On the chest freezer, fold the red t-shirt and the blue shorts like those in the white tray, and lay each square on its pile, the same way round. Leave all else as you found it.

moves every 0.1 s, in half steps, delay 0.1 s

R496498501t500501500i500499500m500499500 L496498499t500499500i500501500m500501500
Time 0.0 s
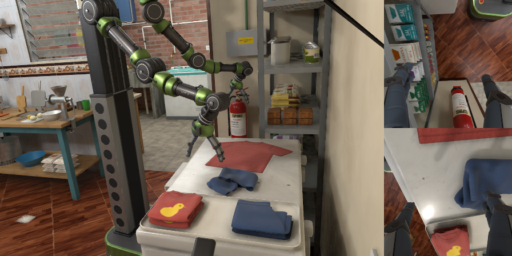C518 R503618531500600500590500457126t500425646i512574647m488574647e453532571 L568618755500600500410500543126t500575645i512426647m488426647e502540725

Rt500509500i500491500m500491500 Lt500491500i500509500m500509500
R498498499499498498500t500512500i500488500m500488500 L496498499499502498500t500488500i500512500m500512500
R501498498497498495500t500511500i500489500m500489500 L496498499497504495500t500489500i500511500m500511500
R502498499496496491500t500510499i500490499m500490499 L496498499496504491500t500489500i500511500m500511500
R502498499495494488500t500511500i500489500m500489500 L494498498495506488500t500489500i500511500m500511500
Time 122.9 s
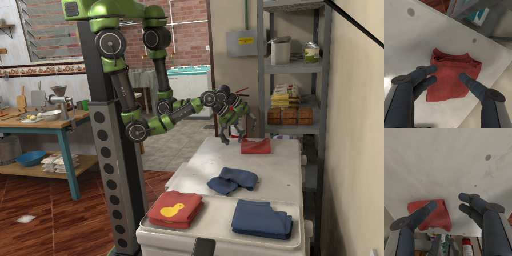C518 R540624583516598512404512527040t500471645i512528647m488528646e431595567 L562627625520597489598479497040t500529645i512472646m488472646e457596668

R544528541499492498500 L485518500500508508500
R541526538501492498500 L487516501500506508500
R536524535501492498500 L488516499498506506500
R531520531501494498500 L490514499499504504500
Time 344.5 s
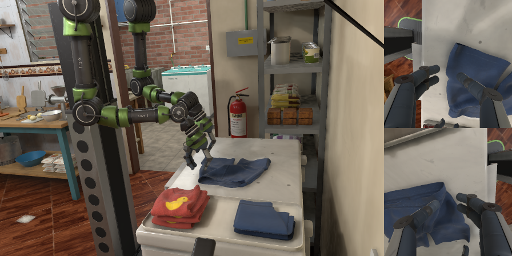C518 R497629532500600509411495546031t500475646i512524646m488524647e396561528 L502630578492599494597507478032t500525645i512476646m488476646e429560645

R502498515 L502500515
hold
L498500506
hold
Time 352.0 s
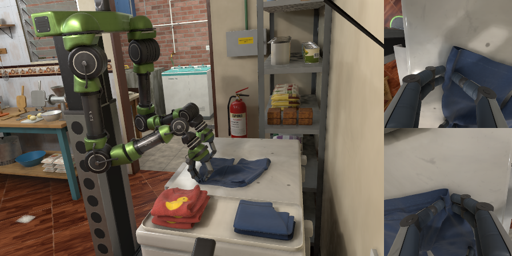C518 R499642531503600508411498546010t500485645i512513647m488513647e399609526 L504642577494600493597504478010t500514645i512488647m488487647e429608642

R505506497t500504500i500495500m500494500 L504506499t500496501i500505500m500505500
R505506497t500504500i500495500m500494499 L504506499t500496501i500505500m500505500
R503506497t500504500i500494499m500493499 L504506499t500496501i500506500m500506500
Rt500504500i500494499m500493499 Lt500496500i500506499m500506499
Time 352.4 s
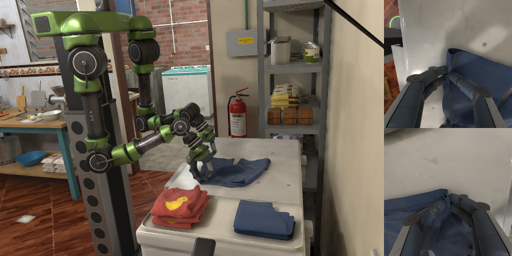C518 R500642530502600508411498546003t500489645i512510647m488509648e400609527 L505642577494600493597504478000t500509645i512492647m488491647e430609641

Rt500499500i500493499m500493499 Lt500495500i500507499m500506499
Ri500493499m500497498 Lt500499500i500508499m500507499
Ri500492499m500497498 Lt500496498i500505498m500504498
Rt500501500i500497499m500496498 Lt500491496i500509496m500508497
R501508498t500506498i500495497m500492497 Lt500487494i500511494m500510495
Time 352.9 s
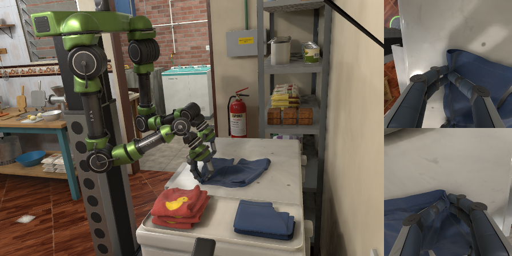C518 R499642530502600508411498546002t500488645i512506648m488507647e400609527 L505642577494600493597504478000t500508646i512494648m488495647e430609641

Rt500510496i500492496m500489496
Rt500511495i500490495m500488495
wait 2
R496506501 L498506501
R494504500501500502500 L495504503501500502500
R489500503503500505500 L488500505
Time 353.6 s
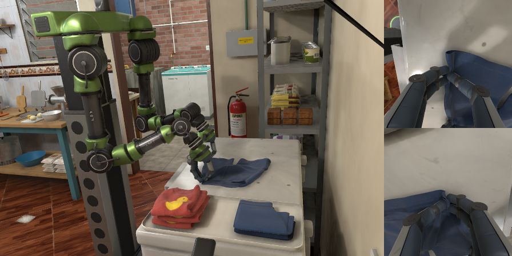C518 R500642530502600508411498546000t500489645i512506647m488506647e400609527 L505642577494600493597505478000t500507645i512494647m488495647e430609641

R482496505502500507500 L484494506503500505500
R477490508504500509500 L479488509502502507500
R476484510503498511500 L477478508504502509500
R479476507504498514500 L479470507503502511500
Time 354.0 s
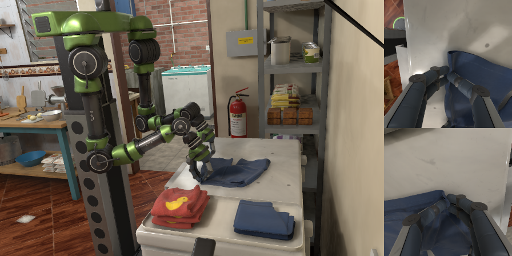C518 R498642531499600510411495546000t500489645i512506647m488506647e400609527 L504642578491599494597507478000t500506645i512494647m488495647e430609641

R486472504504498514500 L486462504505500512500
R496468501505500512500 L496454501505500512500
R502466499505500512500 L505448495506500510500
R509466496506500510500 L514442494504502509500
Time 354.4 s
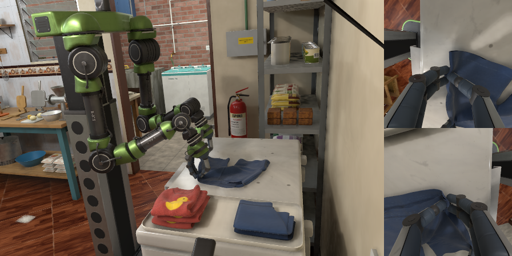C518 R495638532492599512412487545000t500489645i512506647m488505647e403610527 L501636579485599497596513477000t500506645i512494647m488495647e432609639

R512466493504500509500 L521440491504502509500
R514466494504498507500 L525440491504502509500
R517466492502498507500 L528444489
R521468491 L531448486503500505500
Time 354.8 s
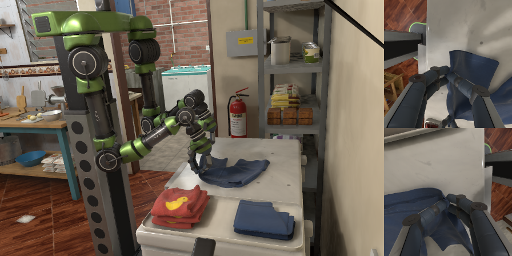C518 R497632531487598515412482545000t500489645i512506647m488505647e410609527 L504627578480598499595519477000t500506645i512494647m488495647e440610632

R524470490501500504500 L538450484503500505500
R526472489501500504500 L543454481
R528474487 L547458480
R530478488501500504500 L549464480501500502500
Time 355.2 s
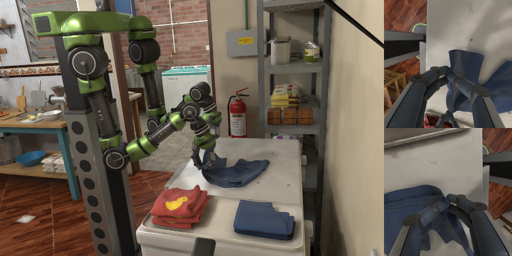C518 R501628529484597516413479544000t500489644i512506647m488506647e417609527 L510619575477597500595522477000t500506645i512494647m488496647e450609624

R531480486 L549468480501500502500
R532484488501500502500 L552474479501500502500
R533486486501500502500 L554478478501500502500
R535488487501500502500 L556480476501500502500
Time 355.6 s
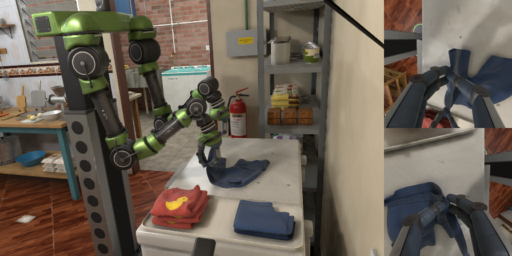C518 R506624527482597516413477544000t500489644i512506647m488506647e425607527 L518613572476597501594524477000t500506645i512494647m488496647e459606617

R535490485501500502500 L559482475501500502500
R536492483501500502500 L561486475501500502500
R535494485501500504500 L561492475501500504500
R535496485503500505500 L559496475501500504500
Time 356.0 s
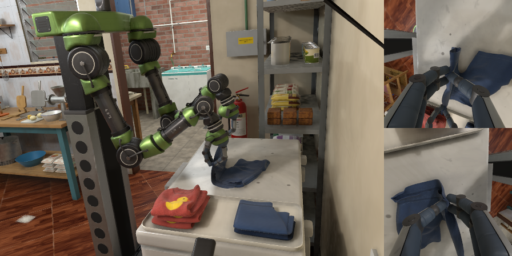C518 R512623525480597517414475544000t500489644i512506647m488506647e432606526 L528611567474596502594526477000t500506645i512494647m488496647e469603611

R537498485502500507500 L556500476502502507500
R535502485504498507500 L554504478502502507500
R533502486502498507500 L549506480502502507500
R526504489503498505500 L540508484503500505500
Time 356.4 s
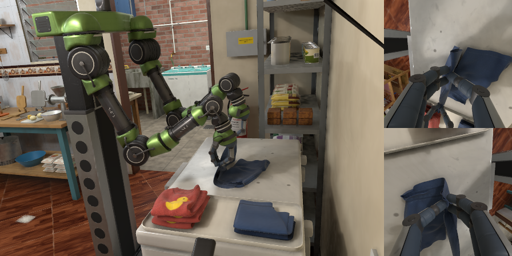C518 R518623522477595519415471543000t500489644i512506647m488506647e439603525 L537611563470595504593530477000t500506645i512494647m488496647e477598607

R521504491501500504500 L530508488501500504500
R514504494501500502500 L521506491501500502500
L514504494
R502500499
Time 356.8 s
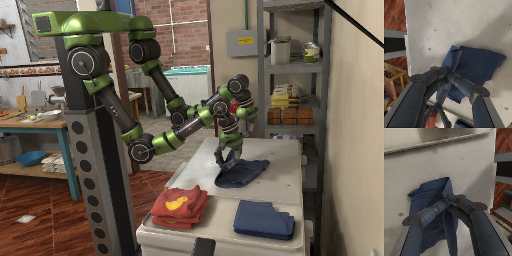C518 R522623520474594520415468542000t500489644i512506647m488506647e444601524 L543612561467594505591533477000t500506645i512494647m488496647e482595604

hold
R500498500
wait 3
R500500500 L502500501
R502500499501500502500 L505500497499500502500
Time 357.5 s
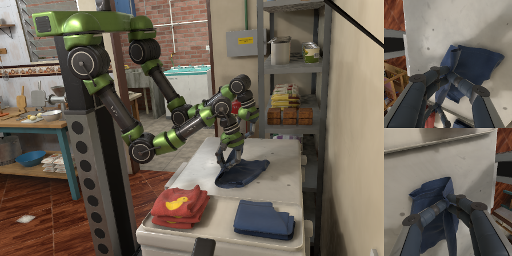C518 R523624520474594520415467542000t500489644i512506647m488506647e444601524 L544613560467594505591533477000t500506645i512494647m488496647e483594604

R507502498 L514504496501500502500
R512502495501500504500 L521506491501500504500
R517506492503500505500 L530510488503500505500
R521506491503500505500 L535514485503500505500
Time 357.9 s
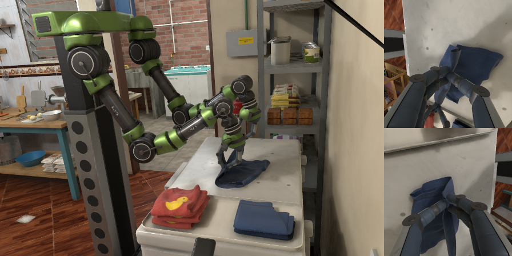C518 R524624520472594521416466542000t500489644i512506647m488506647e446600523 L546613560466594506591535477000t500506645i512494647m488496647e484593603

R524510490502500507500 L540520484503500505500
R524510490502500507500 L540522484503500505500
R522512489502498507500 L540524484502500507500
R521512491502498507500 L537526485502500507500
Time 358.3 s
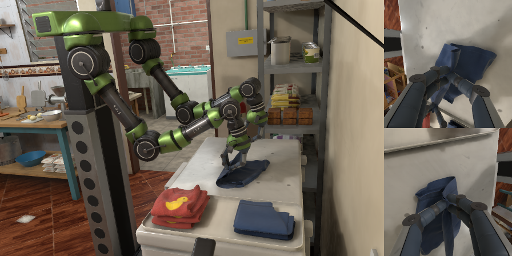C518 R528626518469592522417462541000t500489644i512506647m488506647e450598522 L552616557463592507590538478000t500506645i512494647m488496647e489589600

R521516491502498507500 L537530485502502507500
R521516491504500507500 L535534485502502507500
R521518491504500507500 L535536487502502507500
R521520491504500507500 L533538486504500507500
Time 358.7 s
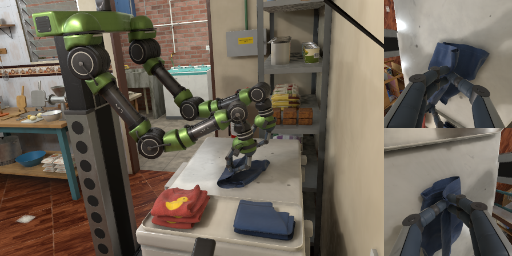C518 R531628516465591523418458540000t500490644i512506647m488506647e455595521 L559621554458591509588542478000t500506645i512494647m488495647e495584598

R519522491504500507500 L530540488504500507500
R517522492502500507500 L528542489502500507500
R516522494502500507500 L525542491502500507500
R514522496502498507500 L523542492
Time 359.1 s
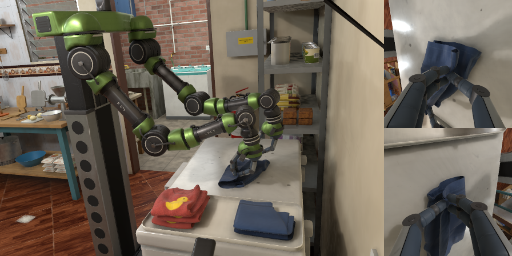C518 R535632515461588525420453539000t500490644i512506647m488505647e459592520 L564628552454588511585547479000t500506645i512494647m488495647e501577595

R512522495 L519538493501500504500
R509520496 L514532496
R505514497499500502500 L507524498
R502508499 L502514499500500500500
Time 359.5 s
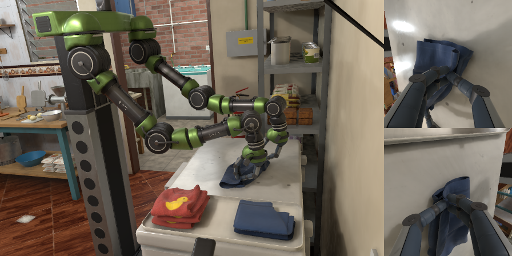C518 R537636514457587526422450537000t500490644i512506647m488505647e462590519 L568635550451586512584550479000t500506645i512494647m488495647e506570592

L500506500
hold
R498500499 L498500501
hold
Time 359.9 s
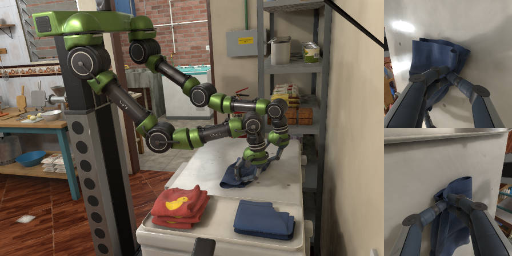C518 R538637514457586526422450538000t500490644i512506647m488505647e463590519 L568637550451586512584551479000t500506645i512494647m488495647e507567591

hold
hold
hold
R498498501
L497496503
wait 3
L497498503
R499500502 L499498504
R501500502501500498500 L503500505501500498500
R501500504 L505500505
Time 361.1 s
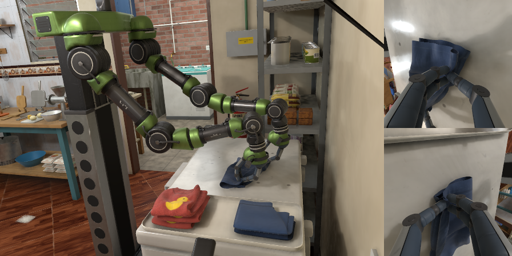C518 R538637514457586526422450538000t500490644i512506647m488505647e463590519 L569637550451586512584550479000t500506645i512494647m488495647e507568592

R501500504 L505500505499500498500
R501500504499500498500 L503500505499500498500
L501498504
hold
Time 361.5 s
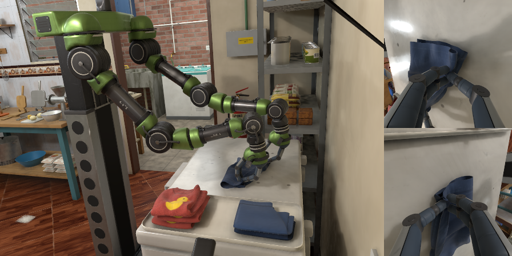C518 R539637514458587526422451538000t500490644i512506647m488505647e463590519 L570637551452587512584549479000t500506645i512494647m488495647e507567592

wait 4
R496500499
hold
hold
R496498501t500508497i500493497m500492496 L495498503t500491496i500509496m500507496
Rt500499499i500503498m500502498 L493498504t500502499i500498499m500497499
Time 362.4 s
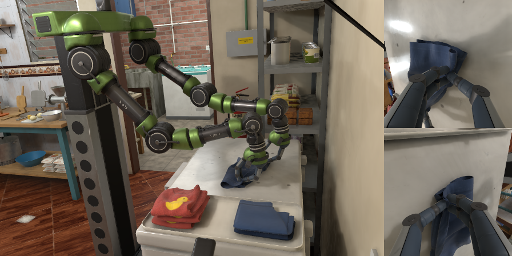C518 R539637514458587526421451538000t500490644i512506647m488505647e462590519 L570637551452587512584549479000t500506645i512494647m488495647e507567592

R493496502t500489501i500514500m500514500 L491496504t500514500i500487499m500486499
Rt500486501i500517500m500518500 Lt500518501i500483500m500482500
R495496503t500487502i500516501m500517501 L491496502499500498500t500517501i500483500m500483500
R495496503501500498500i500508500m500509500 Lt500509500i500491500m500490500
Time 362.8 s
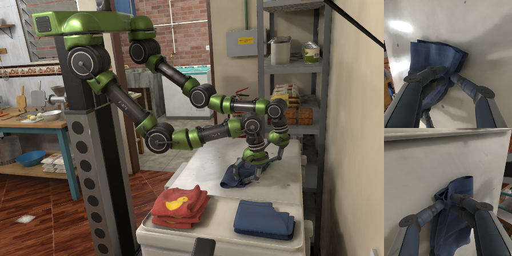C518 R538637514458587526421451538016t500482645i512515646m488515647e462590519 L569637551452587512584549479013t500516645i512486646m488486646e506569592

R497496503499500498500t500498500 L494496500499500496500t500503500m500496500
R498496501 L496496501499500496500
R500496500499500498500 L496494501497500495500
R502496501499500498500 L498494501497500495500
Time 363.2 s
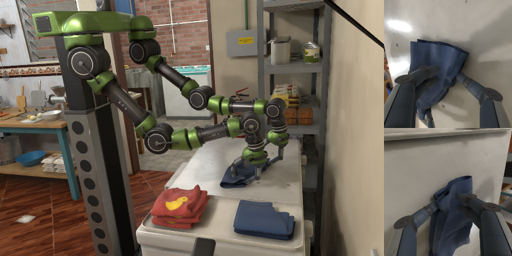C518 R538637515459588525421452538031t500475646i512523646m488524647e461591519 L569637551454588511585547478031t500525645i512477646m488476646e505571593

R504496499499500496500 L500496500498500493500
R507496498 L502498499498500493500
R507498498499500496500 L503498497498500493500
R507498498 L505496497497500495500
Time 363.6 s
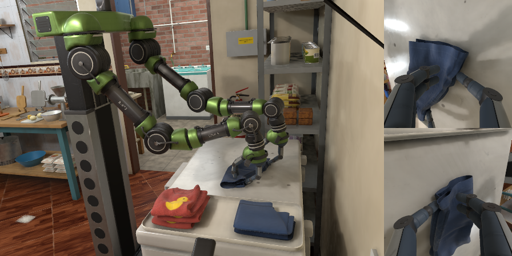C518 R539637514461588525420454538031t500476645i512523646m488524647e461591519 L569636551457590510587544478031t500525646i512477646m488476646e503574594

R507498496497500495500 L507496498497500495500
R510496494496500493500 L509496496496500493500
R514494494495500488500 L514494496495500488500
R514492494496500486500 L514492496496500486500
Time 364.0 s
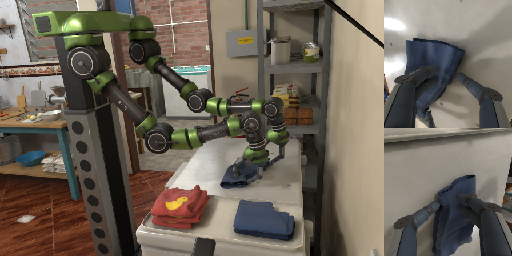C518 R540636514463590524419456539031t500476645i512523646m488524647e462591519 L571636550460591509588541477031t500525646i512477646m488476646e503574594

R512490495494500484500 L512490495494500484500
R507486498492500483500 L507488496492500483500
R502480501491500481500 L502480499493500481500
R498470501491500481500 L498472501491500481500
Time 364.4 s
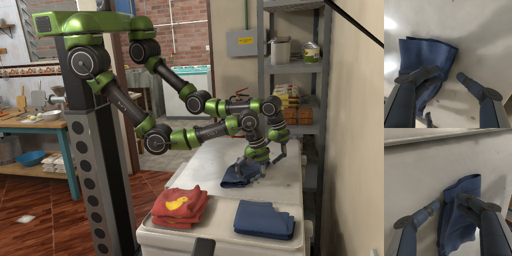C518 R543635512470593521416464540031t500476645i512523646m488524647e460592520 L573635549467594506591533476031t500525646i512477646m488476646e501577595

R495462503491500479500 L493462502491500479500
R493456502491500479500 L491456504491500479500
R493456504491500479500 L491456504491500479500
R493458504493502479500 L493458504493500481500
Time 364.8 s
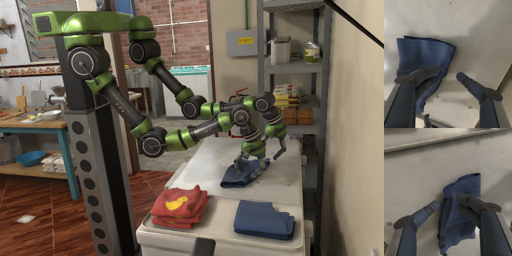C518 R543630513481597516412476542031t500476645i512523646m488524647e455595521 L573630549478598501594521474031t500525646i512477646m488476646e495584598

R491464502494514484500 L491464504494498484500
R490468499494526490500 L488468505495496488500
R488472497497536495500 L482472505496496493500
R487474494497540495500 L477474508497496495500
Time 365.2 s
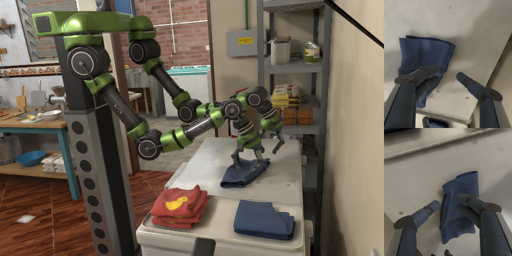C518 R542624513491599513413486547031t500476645i512523646m488524647e451598522 L572624550488599497596511475031t500525646i512477646m488476646e491588600

R484476491499542496500 L471474508497496495500
R480478488497542495500 L464476511497496495500
R477478487499540498500 L459478512498496493500
R475480485497540497500 L454480514497494495500
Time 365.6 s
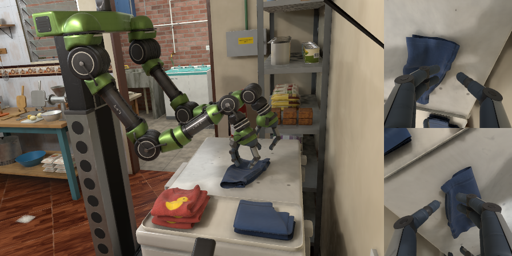C518 R540620511497599513426489566031t500476645i512523646m488524647e450598523 L569620551491599495597507477031t500525646i512477646m488476646e487591602

R473482484499540498500 L454482514497494495500
R474486482499538498500 L454484514497496495500
R477488485499532498500 L457488513499496496500
R479492486499526498500 L462492510
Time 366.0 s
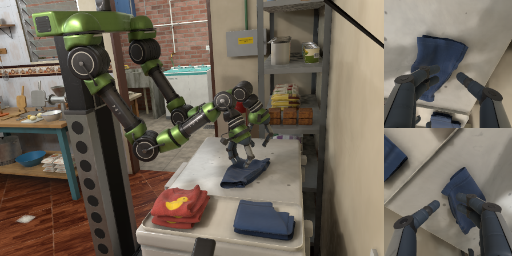C518 R536617509502599513442491581031t500476645i512523646m488524647e448599523 L562617553495600493598504480031t500525646i512477646m488476646e481595604

R484494489499520498500 L471494508499498498500
R490496493 L480496505
R495498496498508499500
L495498503
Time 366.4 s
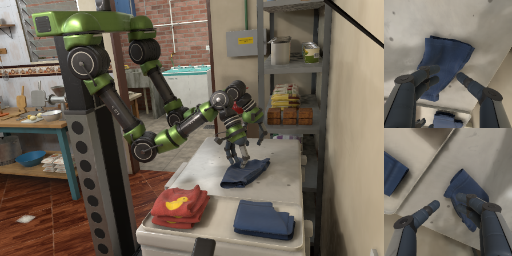C518 R534617507505599512453492588031t500476645i512523646m488524647e447600523 L557616554497600492598502481031t500525646i512477646m488476646e477598606

hold
R498498501
hold
hold
hold
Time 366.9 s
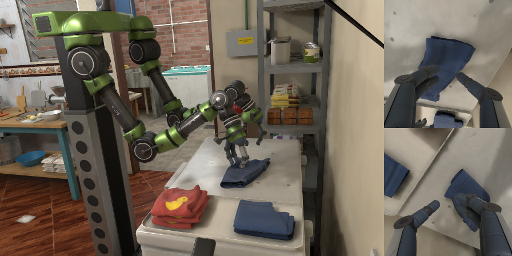C518 R534616507505599511454492589031t500476645i512523646m488524647e447600523 L556616554497600492598502481031t500525646i512477646m488476646e477598606

hold
L498500499
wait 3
R498500501
Re498492499 Le500492500
Re496486499 L500500500e499486502
Re494480500 Le497480503
Re492476500 Le495476505
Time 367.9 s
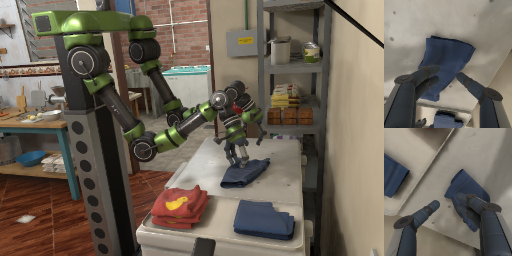C518 R534617507505599511454492589031t500476645i512523646m488524647e446599523 L556616554497600492598502481031t500525646i512477646m488476646e476597607

Re490472499 Le492472506
Re487468501 Le492468506
Re487464501 Le490464507
Re487460501 Le490460507
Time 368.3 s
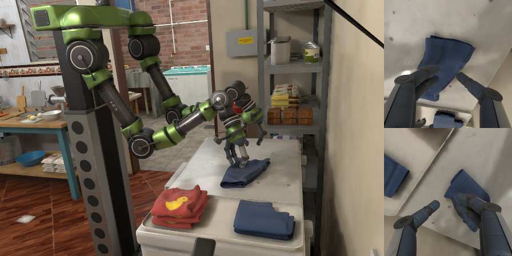C518 R534617507505599511454492589031t500476645i512523646m488524647e444595524 L556616554497600492598502481031t500525646i512477646m488476646e475593607

Re485456500 Le490456507
Re485454500 L498500501e490454507
Re485452500 Le490452507
Re487450501 Le490450507
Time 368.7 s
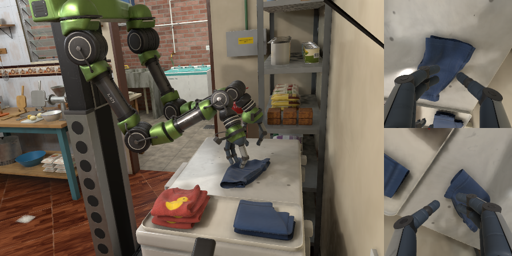C518 R534617507505599511454492589031t500476645i512523646m488524647e442589524 L556616554497600492598502481031t500525646i512477646m488476646e473587609

Re487448501 Le492448506
Re489448501 Le492448506
Re490448499 Le493448504
Re492448500 Le495448505
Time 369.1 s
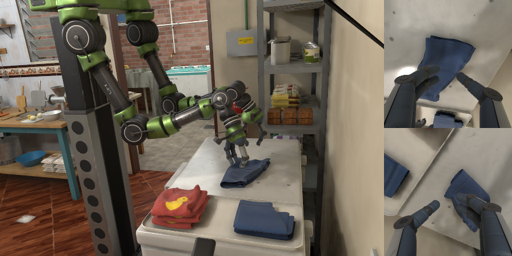C518 R533617507504599511454492589031t500476645i512523646m488524647e439581524 L556616554497600492598502481031t500525646i512477646m488476646e471579610

Re494448500 Le495446503
Re494446500 Le497446503
Re496446499 L498498501e498444501
Re496444499 Le499444502
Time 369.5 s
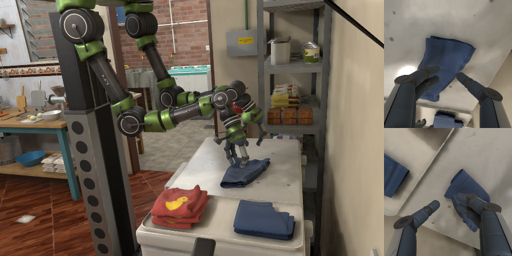C518 R534617507505599511454492589031t500476645i512523646m488524647e438572524 L556617554497600492598502481031t500525646i512477646m488476646e470571611

Re498444499 Le500444500
Re500446500 Le502446499
Re502452499 L498498501e502452499
Re502458499 Le502458499
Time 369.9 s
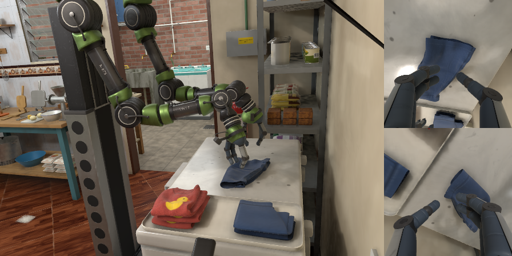C518 R534617507505599511454492589031t500476645i512523646m488524647e437563524 L556616554497600492598502481031t500525646i512477646m488476646e470562611

Re504466499 Le503466497
Re504472499 Le505472497
R498496501 L498496501
Re504484499 Le505484497
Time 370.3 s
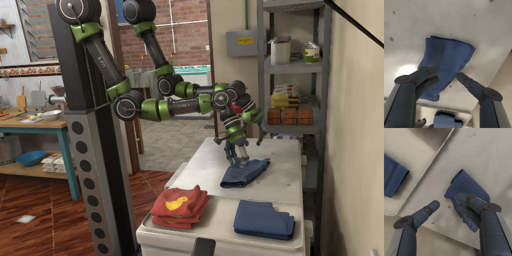C518 R533617507505599511454492589031t500476645i512523646m488524647e437558524 L556616554497600492598502481031t500525646i512477646m488476646e470556611

hold
hold
hold
hold
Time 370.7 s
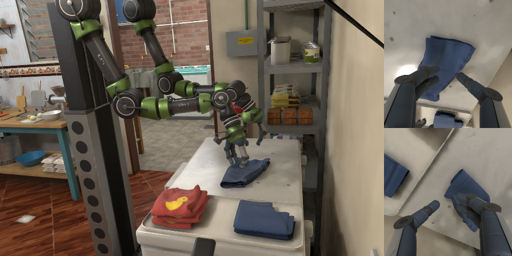C518 R534617507505599511454492589031t500476645i512523646m488524647e436556524 L556616554497600492598502481031t500525646i512477646m488476646e470554611

R498500501500502500500t500494500i500506500m500506500 L496500499
R498502501502506501500 L494500498
R497506503501514502500 L487504494498500499500
R496508505501522502500 L481508493
R496512507499530502500 L476512489496500501500
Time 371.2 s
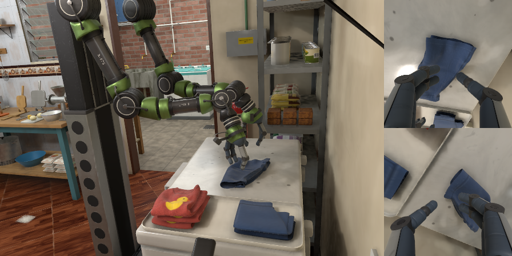C518 R533617507505599511457492590041t500470645i512528647m488529647e437556524 L556617554497600492598502481031t500525646i512477646m488476646e469554611

R494516507501534504500 L473514486494498500500
R493518509501536504500 L471516486494500500500
R493518509501538504500 L471516486494500500500
R493518509501538504500 L471516486494500500500
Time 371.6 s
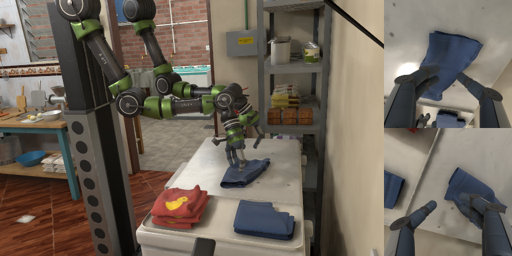C518 R533620508505599511473490596042t500470645i512529647m488530647e439555525 L552619552497599489598501481031t500525646i512477646m488476646e467555612

R493518509501538504500 L471516486494498500500
R493518509501538504500 L471516486494498500500
R493516509501538504500 L471516486494500498500
R493518509501540504500 L471516486494500498500
